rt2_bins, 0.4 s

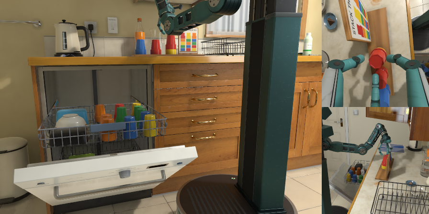R 218 -542 1067, -21 -15 -96, 47 85 -24, 60, tips 0 -39 152, 34 19 152, -32 18 153. Base. Camera 440 983 890, -10 -98 -19, -99 11 -1

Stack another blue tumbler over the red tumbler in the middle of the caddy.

0 166 164 119 94 129 145 134 128 128 128 128 128 128 128 128 128 128 128 128
